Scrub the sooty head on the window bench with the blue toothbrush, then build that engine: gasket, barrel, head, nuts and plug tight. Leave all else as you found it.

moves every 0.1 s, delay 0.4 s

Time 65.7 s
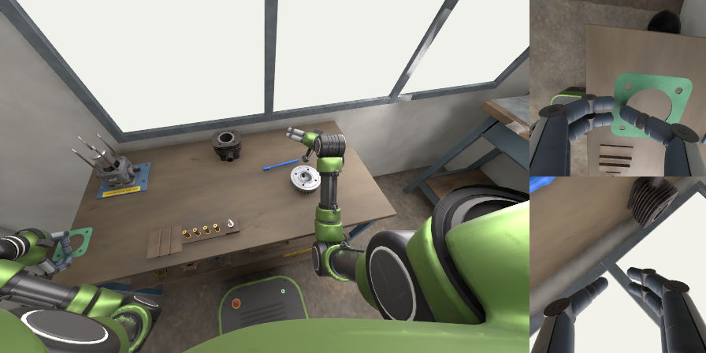C555 R529633400439533572428439467026t500478645i512521647m488521647e551653282 L348653285500600500478500598006t500511630i512488631m488488631e415651244

L494461539500497500500
L494456544501497500500
L495454546501497500500
L496453547502497501500
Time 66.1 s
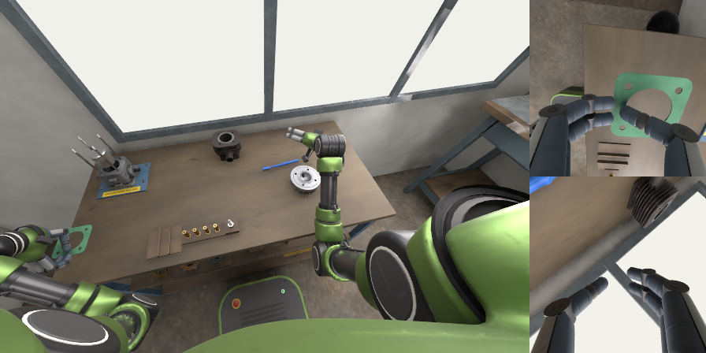C555 R529633400439532572428439467026t500478645i512521647m488521647e551653282 L348649289500600500477500597006t500511630i512488631m488488631e410649248

L497453547502497501500
L498453547502497501500
L498454547502498501500
L499456549
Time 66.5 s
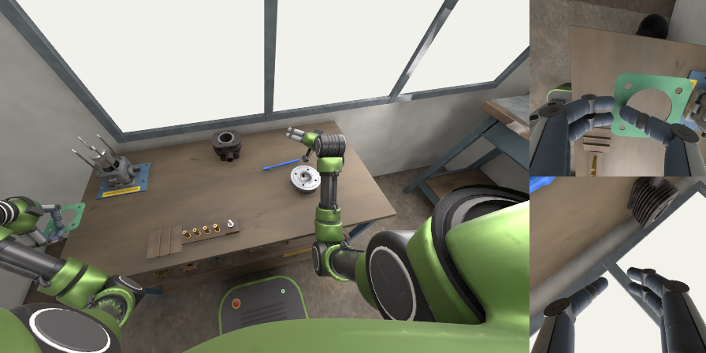C555 R529633400439533572428439467026t500478645i512521647m488521647e551653282 L345632307500600501473499596006t500511630i512488631m488488631e399641260

L500459550502501500500
L501466554501502500500
L502473557501503500500
L503483561500504500500
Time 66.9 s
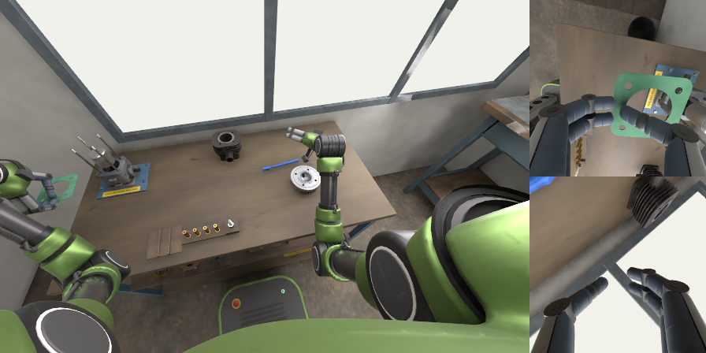C555 R529633400439533572428439467026t500478645i512521647m488521647e551653282 L344618321499600503471497596006t500511630i512488631m488488631e391630273

L503491561499504500500
L503497554499504500500
L502500543499503500500
L502501526
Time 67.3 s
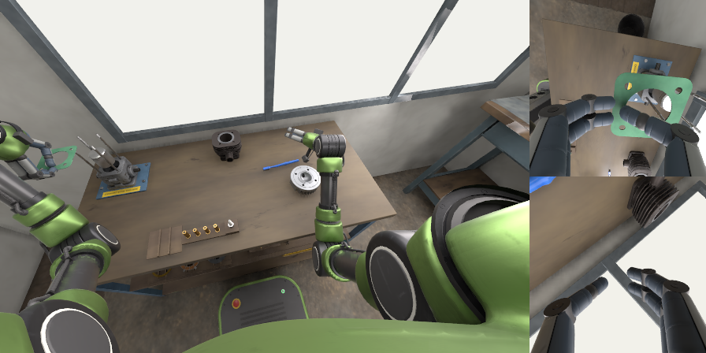C555 R529633400439533572428439467026t500478645i512521647m488521647e551653282 L344607341500600503473497596006t500511630i512488631m488488631e388617287

hold
hold
hold
hold
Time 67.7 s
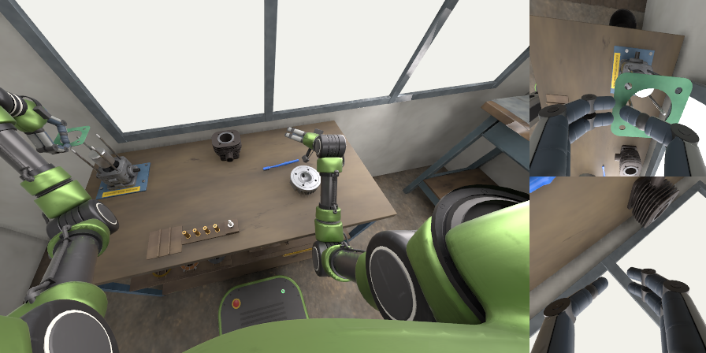C555 R529634399439533572428439467026t500478645i512521647m488521647e551653281 L345606360501600501478500598006t500511630i512488631m488488631e390609295

hold
L500499499
hold
hold
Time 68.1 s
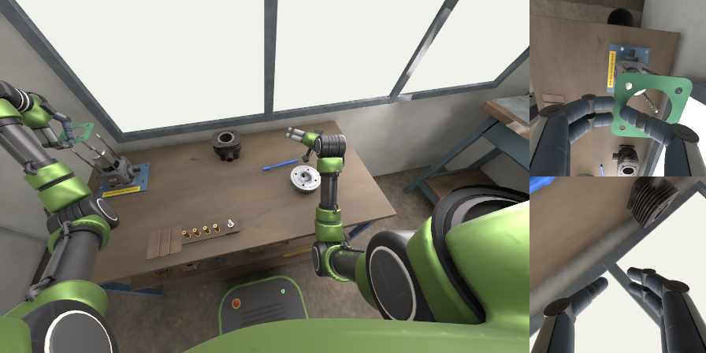C555 R529633399439533572428439467026t500478645i512521647m488521647e551653281 L345606361500600501478499598006t500511630i512488631m488488631e390609295

hold
L500504499
L499508500
L499514500500501501500
L499515501
L499515501
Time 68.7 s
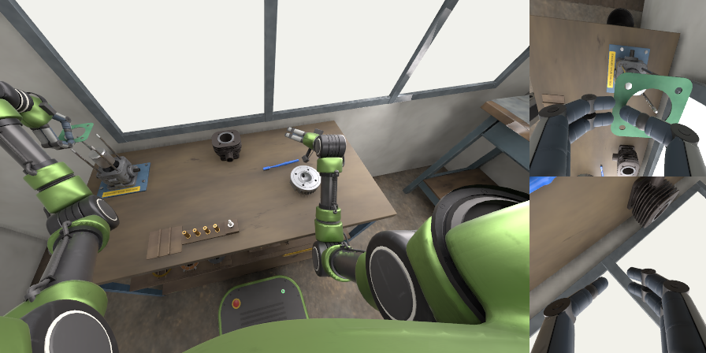C555 R529633399439532572428439467026t500478645i512521647m488521647e551653282 L345607361500600501478499598006t500511630i512488631m488488631e390610295

L499513501501500500500
L500508500
hold
hold
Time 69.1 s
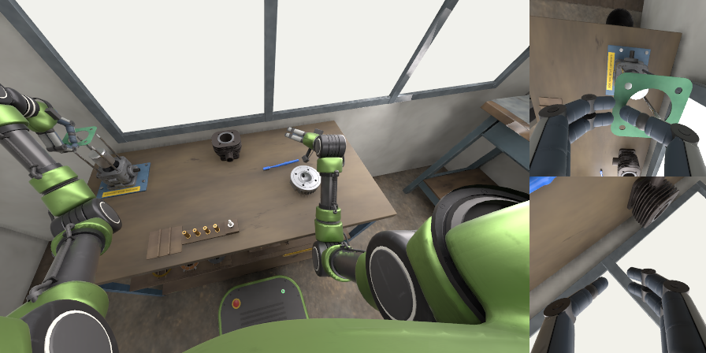C555 R529633399439533572428439467026t500478645i512521647m488521647e551653282 L344612362500600501479499598006t500511630i512488631m488488631e391612294

L501499499
hold
hold
L501501499
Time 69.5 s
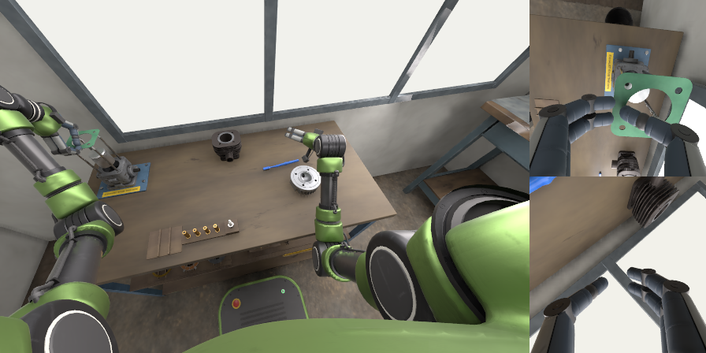C555 R529633399439532572428439467026t500478645i512521647m488521647e551653282 L344614362500600502479498598006t500511630i512488631m488488631e391614293

L501503499
L501506500499499501500
L501507500
L501507500
L501506499
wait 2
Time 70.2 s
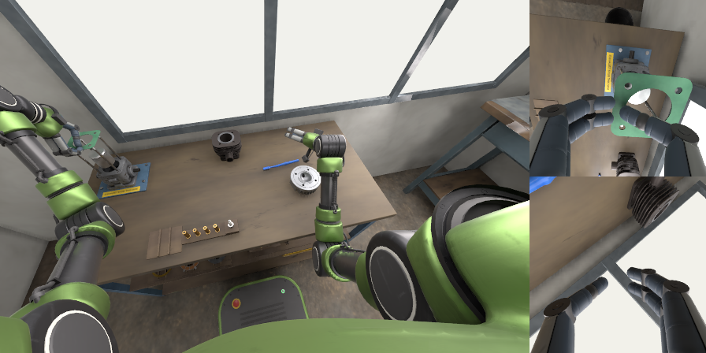C555 R529633399439532572428439467026t500478645i512521647m488521647e551653282 L344616362499600501478499598006t500511630i512488631m488488631e392614293

hold
L501505499
L501511499
L501519499
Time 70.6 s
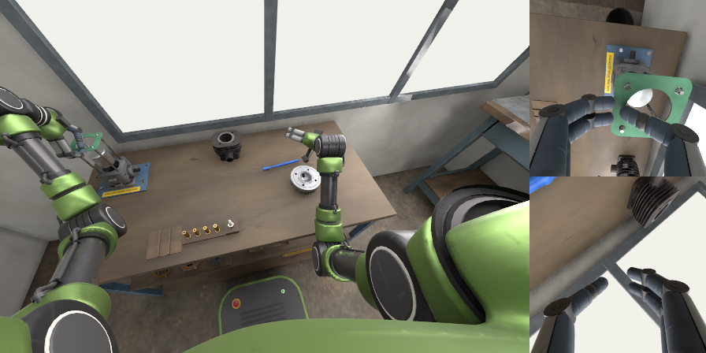C555 R529633399439532572428439467026t500478645i512521647m488521647e551653282 L344618362499600501478499598006t500511630i512488631m488488631e392615292

L501523499
L501523499
L501520499
L501515499
L501509499
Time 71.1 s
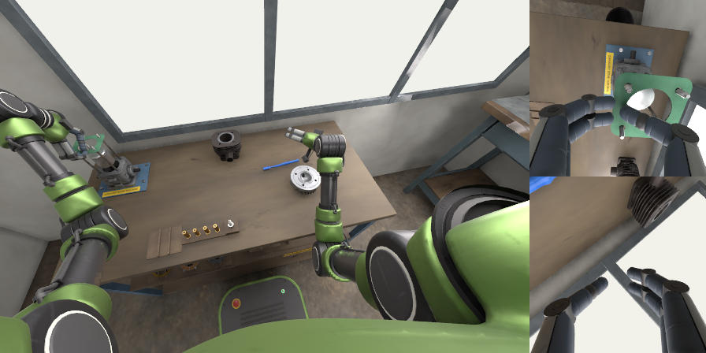C555 R529633399439532572428439467026t500478645i512521647m488521647e551653282 L344622362499600501478499598006t500511630i512488631m488488631e394618291

L501505499
hold
hold
hold
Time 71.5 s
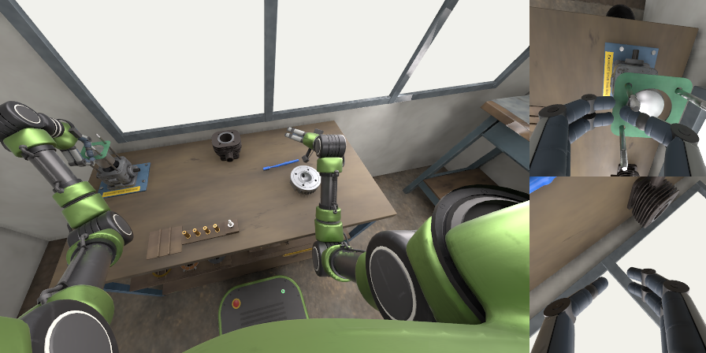C555 R529633400439532572428439467026t500478645i512521647m488521647e551653282 L344630362499600501478499597006t500511630i512488631m488488631e395621289

hold
Lt500498498i500502498m500502498
Lt500504499i500497499m500497499
Lt500508500i500493500m500493500
Lt500509500i500493500
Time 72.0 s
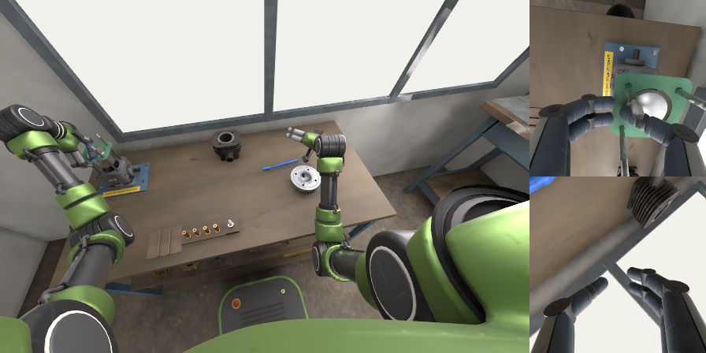C555 R529633400439532572428439467026t500478645i512521647m488521647e551653282 L344630362499600501478499598006t500511630i512488631m488488631e396622289

Li500495500
Lt500505501m500498500
hold
hold
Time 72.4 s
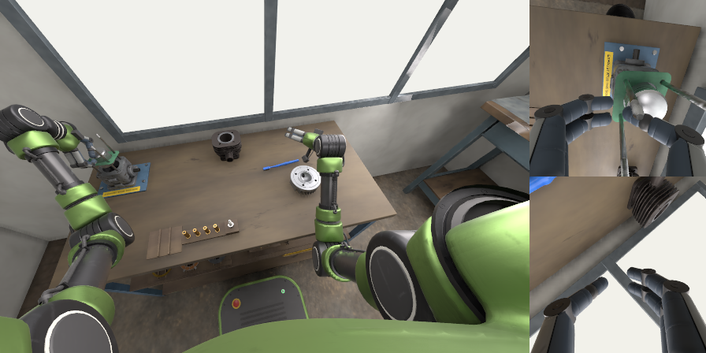C555 R529633400439532572428439467026t500478645i512521647m488521647e551653282 L344630362499600501478499598016t500517629i512483631m488483631e395622289

Lt500503502
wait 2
R492500502500495495500t500491500i500509500m500509500 L501489499t500512501i500491500m500491500
R483500504500489490500t500483500i500517500m500517500 L501477499t500524506i500483505m500483505
R473500507499482483500t500476500i500524500m500524500 L500462500t500528515i500476516m500476516
R466501508499477479500t500474500i500526500m500526500 L501454500500501500500t500523513i500474514m500474514
R461500509499474476500t500473500i500527500m500527500 L503453501500505503500t500518508i500476508m500475508
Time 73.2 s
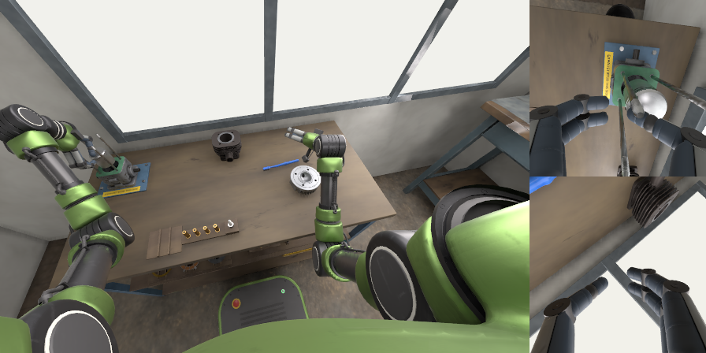C555 R529633400439533572428439467027t500477645i512522647m488521647e550653282 L344630362499600501478499597023t500521629i512481631m488481631e395621289

R459501509499473476500t500478500i500525499m500525499 L507460502500510507500t500521503i500475502m500475502
R459500510499472475500t500484500 L511472506500517513500t500515501m500482500
R459500509499472475500 L515483509500523518500t500510500
R458500509500472476500i500503500 L518490511500528522500
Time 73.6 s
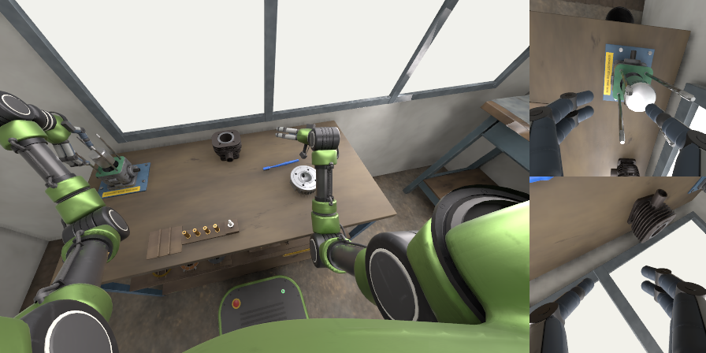C555 R519634402433547557426454451083t500449646i512549647m488549647e548649292 L344617362499600501479499598083t500552644i512452646m488452646e392614293

R458500508500472476500 L520494511500530523500i500499500
R458500508500472476500 L520496511499530524500m500499500
R458500507500472476500 L520497511499530524500
R457500506501472476500 L520498511499530524500
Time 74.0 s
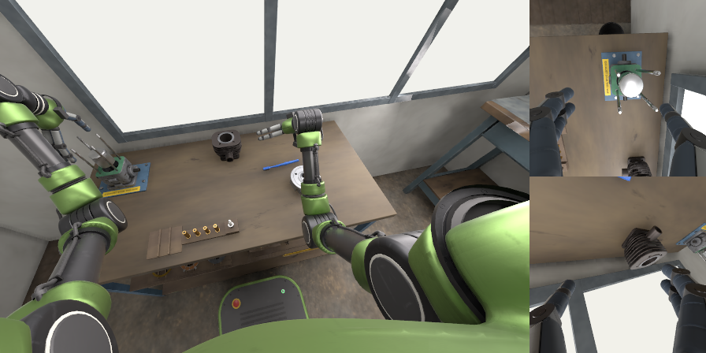C555 R504635405435568533436474428123t500429646i512569646m488569646e541642306 L347608365483598503500497600122t500570645i512431647m488431647e396614296

R457500506502472476500 L520499511499530524500
R457500505502472476500 L520500511499530524500
R458500505502473476500 L520501511499529524500
R458500504502473477500 L520502511499529524500
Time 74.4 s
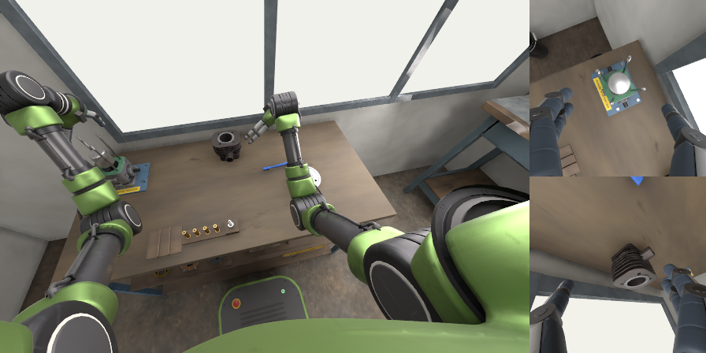C555 R489636408450585513459489409124t500429646i512570647m488569646e531632316 L353607369458590514537503593124t500571645i512430647m488430646e403621295

R459500503503473477500 L520502511500529525500
R464500502503476480500 L520503511500530525500
R472499501503481484500 L520504511500530525500
R484499500502488491500 L520506511500530525500
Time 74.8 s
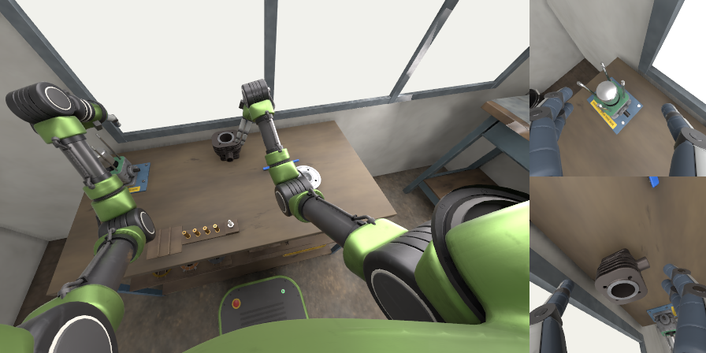C555 R474637410475597501491498400124t500429646i512570647m488569646e518621322 L360607374441575532564519574124t500571645i512430647m488430646e410627292

L521507511500529525500
L522507511500529525500
L522507510501529525500
L521508510501529526500
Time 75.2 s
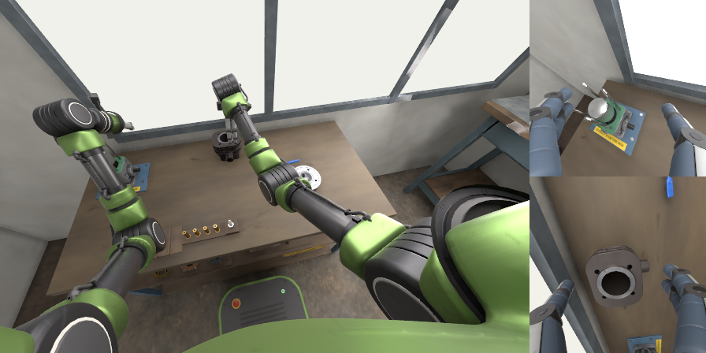C555 R462637411500600500520500402124t500429646i512570647m488569646e509612325 L367608379437553557578544544124t500571645i512430647m488430646e415634287

L520509510502529526500
L520509510502529526500
L520509510502529526500
L521510509502529526500
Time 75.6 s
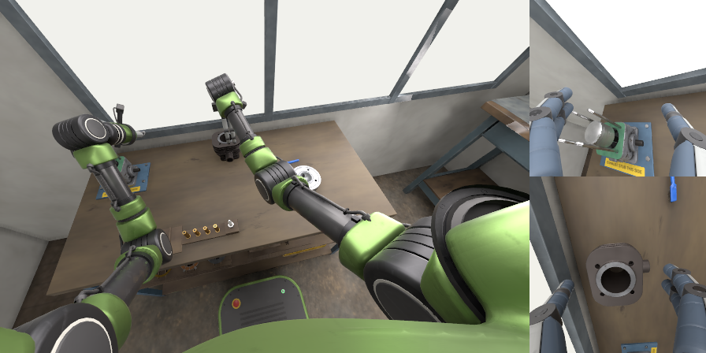C555 R462637411500600500521500402124t500429646i512570647m488569646e508611324 L375611383448535578572568518124t500571645i512430647m488430646e419639281

L522510509503528526500
L522511509503528527500
L522510509504528527500
L522510508504528527500
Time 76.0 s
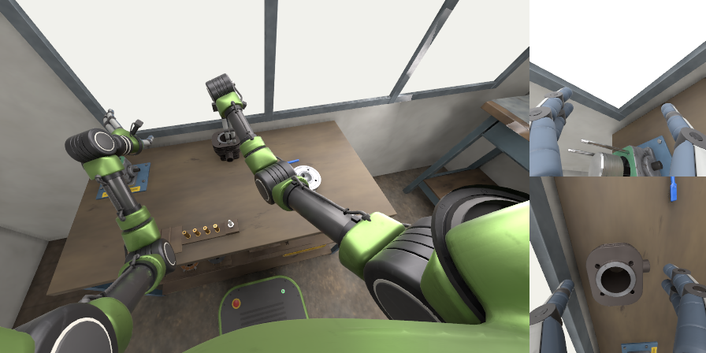C555 R462637411500600500521500402124t500429646i512570647m488569646e508611324 L381614387466521592553585500124t500571645i512430647m488430646e421643276

L522511508504528527500
L522510508505527527500
L522510508505527527500
L522511508505527527500
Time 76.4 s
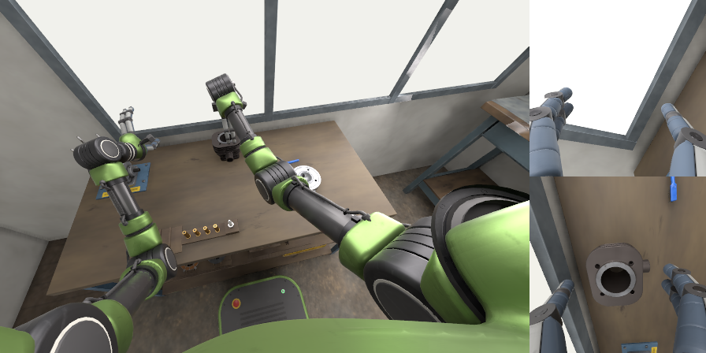C555 R462637411500600500521500402124t500429646i512570647m488569646e508611324 L390618391498510600517598491124t500571645i512430647m488430646e421644274

L523511507506527527500
L523510507506527527500
L523510507506527527500
L523510508506527528500
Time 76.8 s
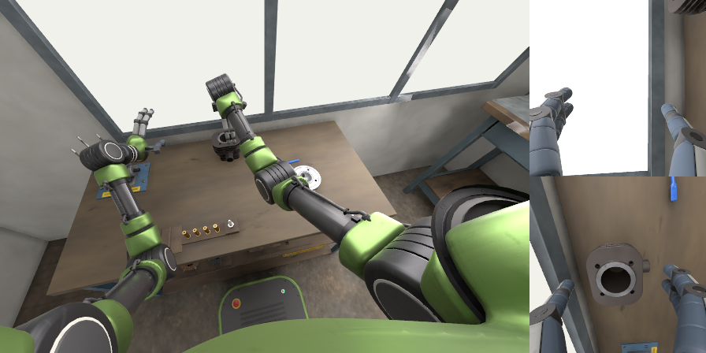C555 R462637411500600500521500402124t500429646i512570647m488569646e508611324 L398622394528508596482598497124t500571645i512430647m488430646e421643275

L523511508507527527500
L524511507507527527500
L524511507507527527500
L524510507507527527500
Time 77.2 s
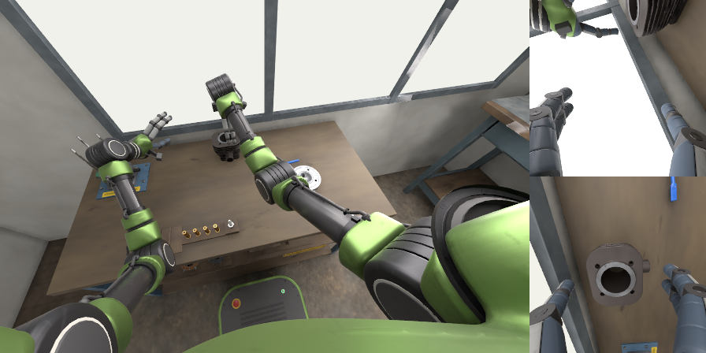C555 R462637411500600500521500402124t500429646i512570647m488569646e508612324 L406626397554515583453587515124t500571645i512430647m488430646e420641279

L524510507508527527500
L524510507508527527500
L523510507508527527500
L524510507508527526500
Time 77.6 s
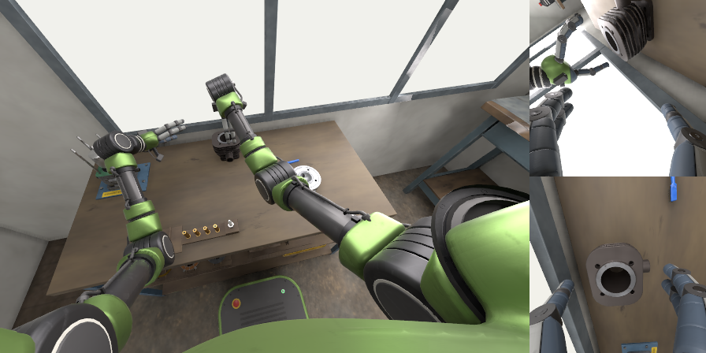C555 R462637411500600500521500402124t500429646i512570647m488569646e508612324 L414630399570527566438569538124t500571645i512430647m488430646e419637284

L524510507508527526500
L524511507508528526500
L524510507508528526500
L523510507508528526500
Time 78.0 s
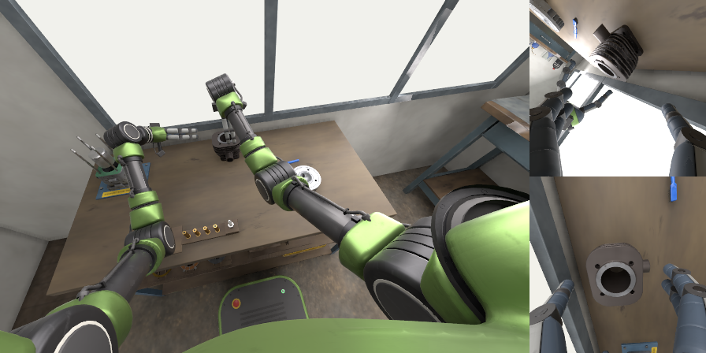C555 R462637411500600500521500402124t500429646i512570647m488569646e508612324 L423635402577548542438540568124t500571645i512430647m488430646e420633291

L523510507508527525500
L519508506507523521500
L516506504505519517500
L510503502503512511500
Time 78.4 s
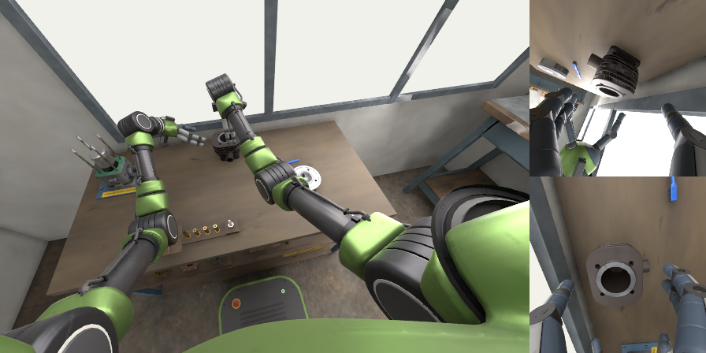C555 R462637411500600500521500402124t500429646i512570647m488569646e508612324 L430639404571566525453518587124t500571645i512430647m488430646e424628297

hold
hold
hold
R499507501 L505506501
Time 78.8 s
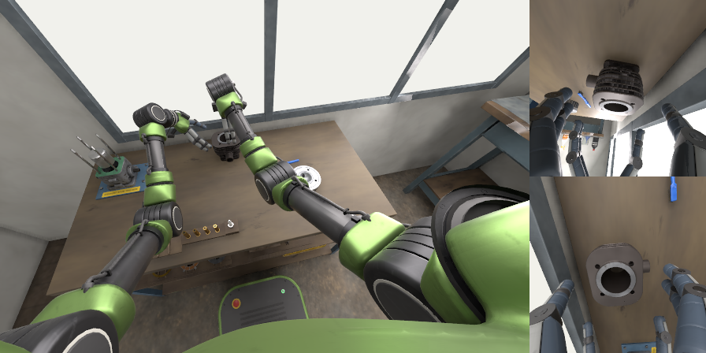C555 R462637411500600500521500402124t500429646i512570647m488569646e508612324 L436643405558581512477502597124t500571645i512430647m488430646e427625301

R498516503 L509514504501499499500
R498527503 L515523506
R498533502 L518527506
R500533501 L519527504
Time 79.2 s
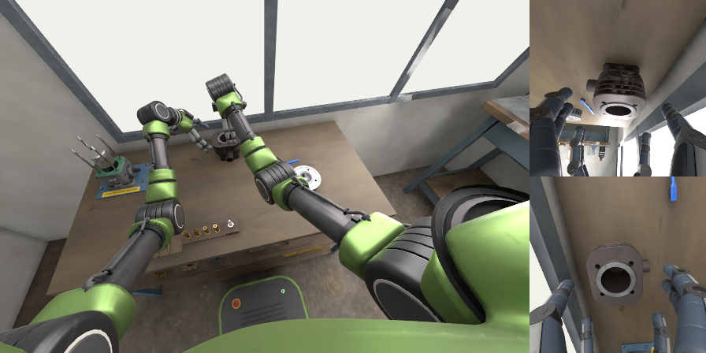C555 R462638411500600500521500402124t500429646i512570647m488569646e508612324 L437643406556582511479500598124t500571645i512430647m488430646e428625302

R500529500 L517524503
R501520499 L513517502
R501514499 L508511501
hold
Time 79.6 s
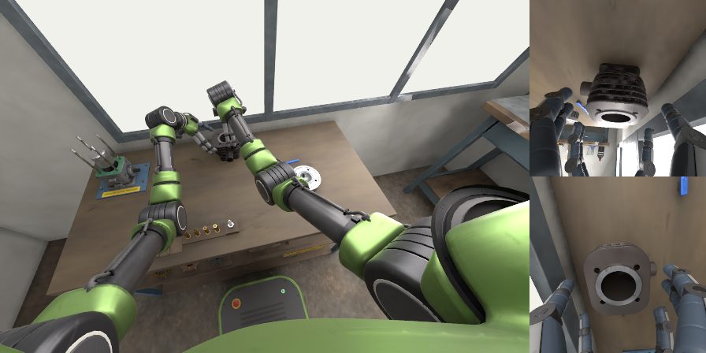C555 R461647412500600500521500402124t500429646i512570647m488569646e509613323 L441651408556582512479500598124t500571645i512430647m488430646e430626301

R501502499 L502501499
hold
hold
Rt500503500i500496500m500495500 Lt500496500i500504500m500505500
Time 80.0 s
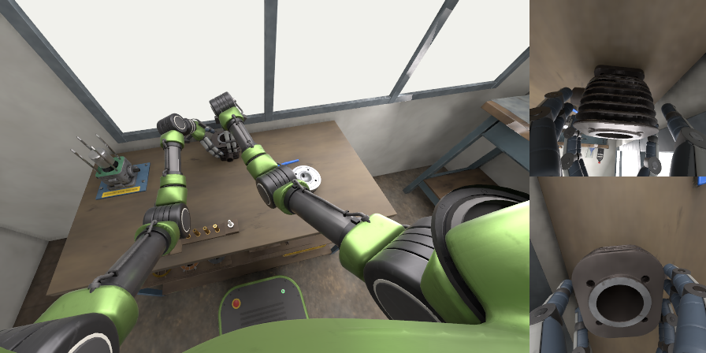C555 R460654412500600500521500402124t500429646i512570647m488569646e509615322 L445657409556582512479500598124t500571645i512430647m488430646e432627300

Rt500511500i500488500m500487500 L501499499t500488500i500512500m500512500
Rt500511500i500489500m500488500 Lt500488500i500512500m500512500
Rt500510500i500489500m500488500 Lt500489500i500511500m500512500
Rt500510499i500494500m500501500 Lt500489500i500511500m500512500
Rt500504501i500497501m500495501 Lt500495501i500503501m500505501
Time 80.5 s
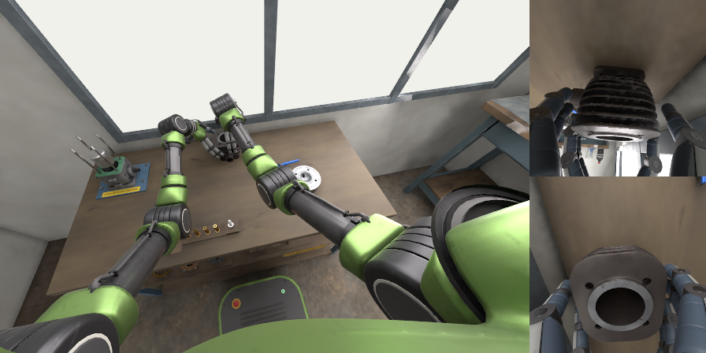C555 R461655412500600500521500402119t500431646i512567647m488566647e509615322 L446657409556582512479500598118t500568646i512433647m488433647e432627300

Rt500517502i500486502m500484502 Lt500482501i500510501m500514501
Rt500529500i500475501m500472501 Lt500469499i500520500m500525501
Rt500533498i500471500m500469500 Lt500466498i500523500m500529500
Rt500533497i500470499m500468499 Lt500464496i500525498m500532499
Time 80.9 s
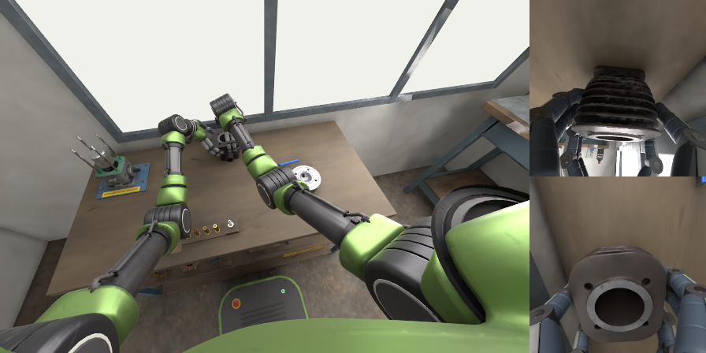C555 R461655412500600500521500402101t500442645i512559647m488560646e509615322 L446658409556582512479500598096t500558645i512447647m488442646e432627300

Rt500533498 Li500525498
hold
hold
hold
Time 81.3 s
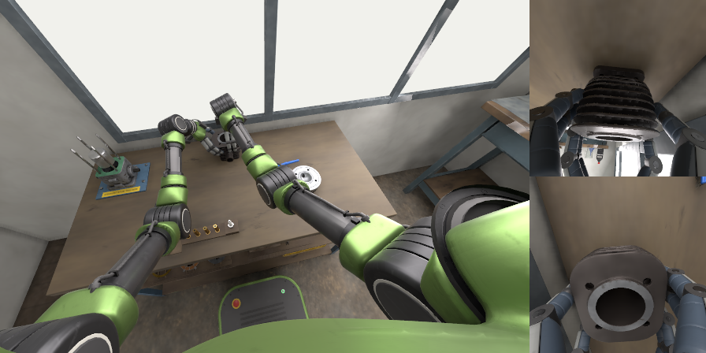C555 R461655412500600499521499402097t500444646i512558647m488558647e509615322 L446658409556582512478500598093t500555645i512448647m488442646e432627300

hold
R500498498
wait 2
R500496498 L502496498
R501493498 L502494498
R501489498 L502490498
R500484498 L502484499
R500477499501500500500 L501478499
R500473498 L501475498
R500474498 L501475498
R500473499 L501475499
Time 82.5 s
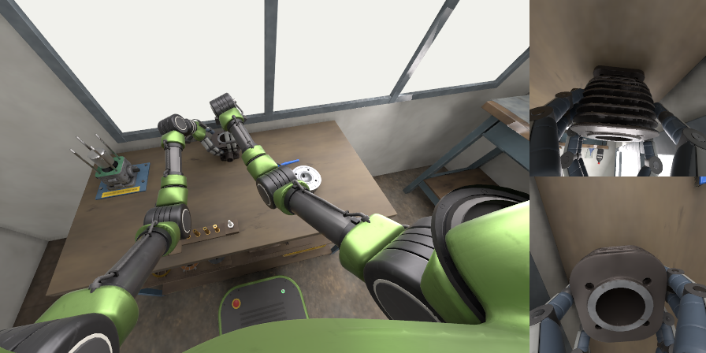C555 R461654411500600499521499402097t500444646i512558647m488558647e510615321 L446656408556582512478500598093t500555645i512448647m488442646e432627299

R500479499 L501482499
L501488499
hold
hold
